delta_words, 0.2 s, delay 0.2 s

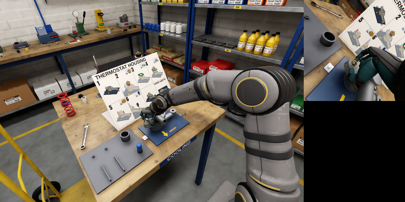R -49 527 541, -1 100 1, -68 -1 74, 11, tips 15 24 91, 15 58 93, 6 37 54. Base. Camera 583, -4 59 81, 100 6 0

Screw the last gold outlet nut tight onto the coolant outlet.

R left 24 down 1 away 3 tipaway 0 close 4t500501500i500494498m500500500 B500500499
